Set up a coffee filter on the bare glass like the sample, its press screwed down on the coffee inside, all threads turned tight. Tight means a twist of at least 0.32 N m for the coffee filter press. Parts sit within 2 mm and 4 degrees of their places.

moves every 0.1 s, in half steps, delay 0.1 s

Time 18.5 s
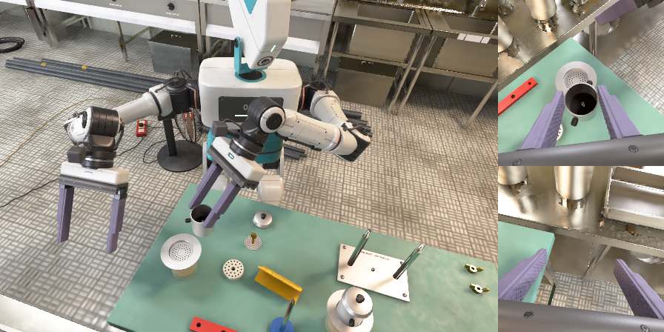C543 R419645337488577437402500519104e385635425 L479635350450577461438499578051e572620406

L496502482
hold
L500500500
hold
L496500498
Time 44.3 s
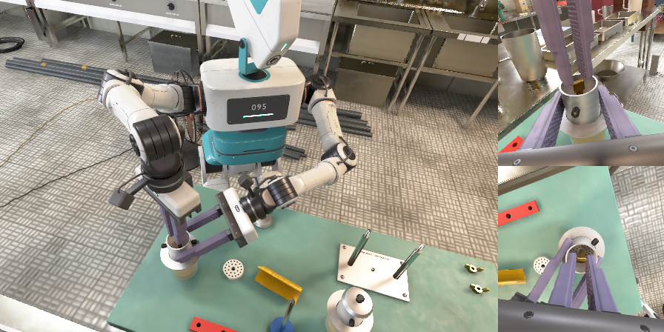C543 R469637340501600500413501550016e430589402 L466647339413531462460500592051e575647417

R500500500500382500500
R501500498500382500500e500506497
R500500500500380500500
R502500501498380499500
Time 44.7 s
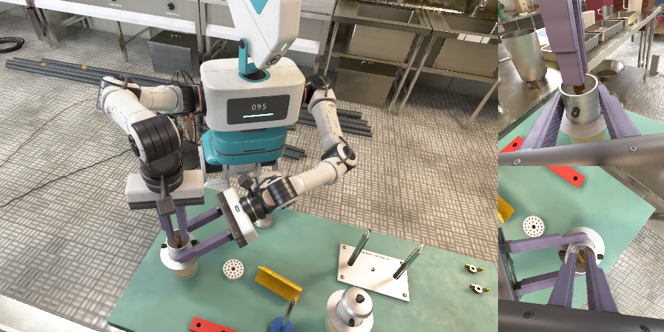C543 R469637340500600500403500475016e430591401 L466647339413531462460500592051e575647417

R500502500498382499500
R500500500500382500500
R500500500500380500500
R500500500500380500500e501504498
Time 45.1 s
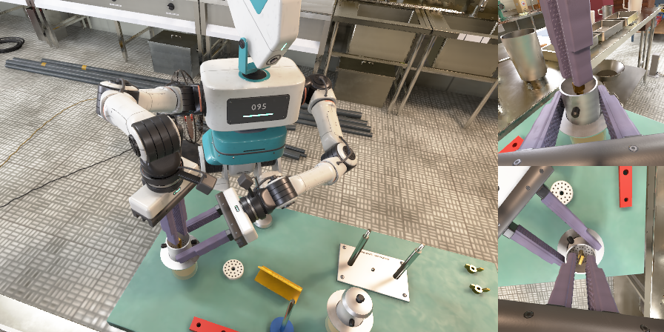C543 R469637340500600500470500405016e429594399 L466647339413531462460500592051e575647417

R500500500500382500500
R500498500498382499500
R500500500500380500500
R500502500499380502500
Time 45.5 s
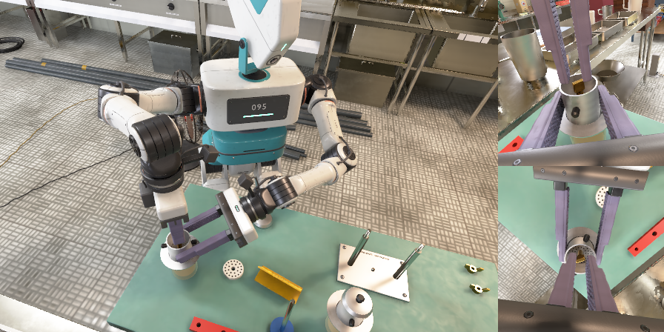C543 R469637340501600500556500417016e429596398 L466647339413531462460500592051e575647417

R503500500499380502500
R499500502500382500500
R499500502500382500500e498502499
R500500500500386500500
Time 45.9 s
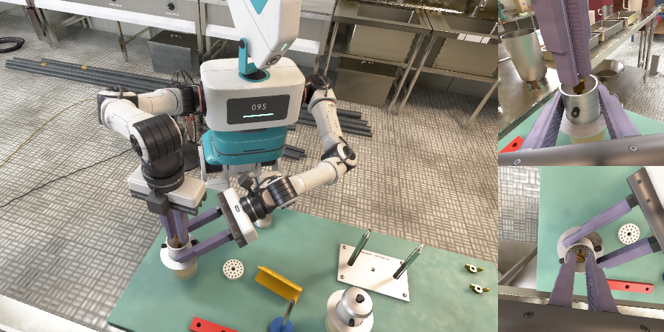C543 R469637340500600500600500492016e429597398 L466647339413531462460500592051e575647417

R501498498500414500500
R500502500500446500500
R500516500500474500500
R500526500500492500484
